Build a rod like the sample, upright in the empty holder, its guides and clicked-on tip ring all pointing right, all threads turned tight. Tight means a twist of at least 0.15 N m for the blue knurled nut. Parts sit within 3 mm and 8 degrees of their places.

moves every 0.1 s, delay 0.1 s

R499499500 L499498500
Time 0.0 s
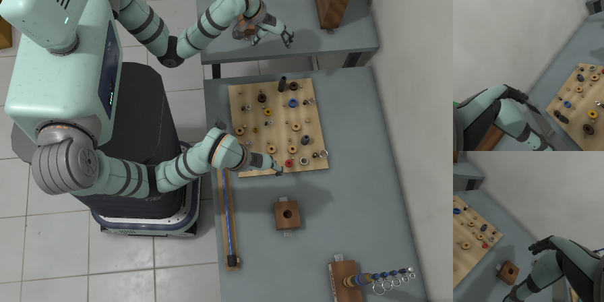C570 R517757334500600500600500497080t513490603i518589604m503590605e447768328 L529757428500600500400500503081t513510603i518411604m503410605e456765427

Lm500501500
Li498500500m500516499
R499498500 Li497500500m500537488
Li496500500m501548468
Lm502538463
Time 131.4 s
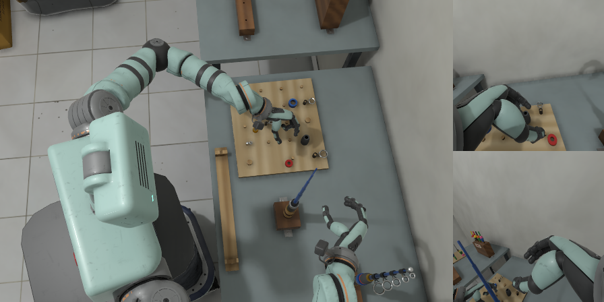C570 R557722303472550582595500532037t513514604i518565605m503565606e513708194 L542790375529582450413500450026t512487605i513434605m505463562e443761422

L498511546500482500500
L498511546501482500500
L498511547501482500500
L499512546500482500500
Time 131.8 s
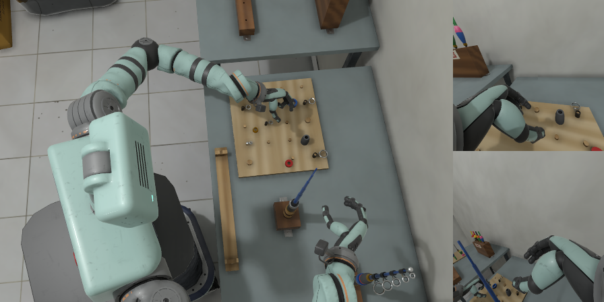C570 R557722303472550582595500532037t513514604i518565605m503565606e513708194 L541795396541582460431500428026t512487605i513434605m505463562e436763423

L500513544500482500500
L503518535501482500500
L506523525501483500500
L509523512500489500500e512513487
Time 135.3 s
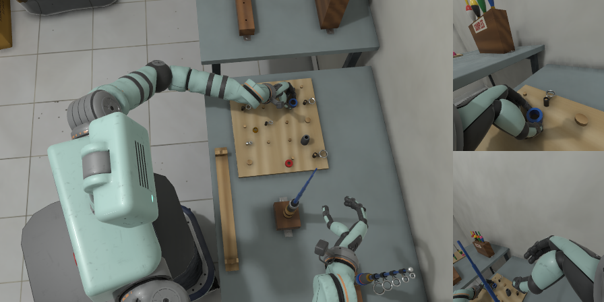C570 R557722303472550582595500532037t513514604i518565605m503565606e513708194 L551818413552582476459500409014t513480604i513442605m505464556e445774412

L499478496m500500501
L498470488500503500500
L496462480500506500500e501488510
L496458475500511500500e501483513
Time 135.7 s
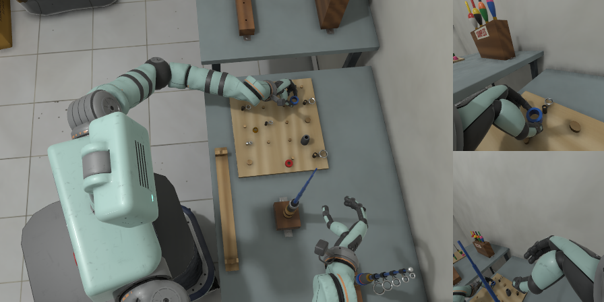C570 R557722303472550582595500532037t513514604i518565605m503565606e513708194 L551808410552582475456500410014t513480604i513442605m505464557e444771415

L496457472500516500500e502480513
L496455471500518500500
L495455471499518500500
L495456472499518500500t500495499i501505499
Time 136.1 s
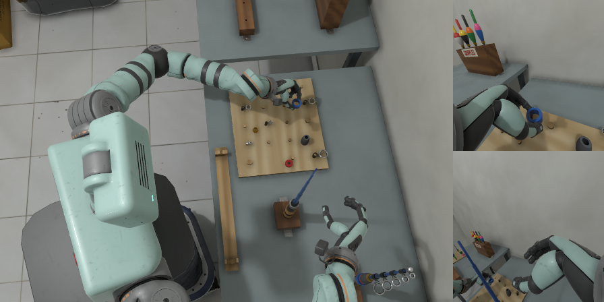C570 R557722303472550582595500532037t513514604i518565605m503565606e513708194 L550789397545582464437501422014t513480604i513442605m505464557e445762420

L496456471500519500500
L496455471500519500500m500499499
L496455471499518500500
L496455470499518500500
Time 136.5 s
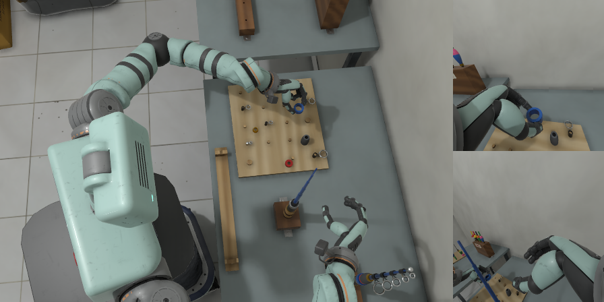C570 R557722303472550582595500532037t513514604i518565605m503565606e513708194 L548773386535582455421501439014t513479604i513442605m505463557e448755423

L496455471499519500500
L496455470499519500500
L496455470500518500500
L497456470500518500500
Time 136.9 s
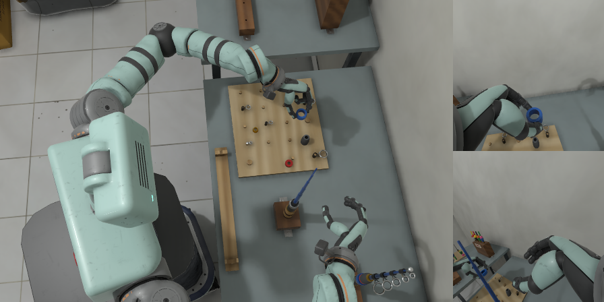C570 R557722303472550582595500532037t513514604i518565605m503565606e513708194 L546752371519582446406500466014t513479604i513442605m505463556e457742423

L497456470499518500500
L496456469499517500500
L496457469500515500500
L496457469500509500500t500496500i500504500
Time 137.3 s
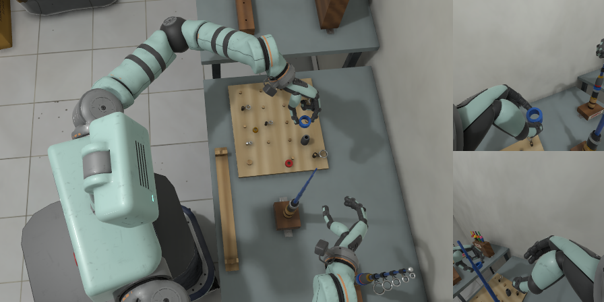C570 R557722303472550582595500532037t513514604i518565605m503565606e513708194 L545733357504582443400500492014t513479604i513442605m505463556e467731418

L495457469499504500500m500500501
L494457469
L494457469
L495457469
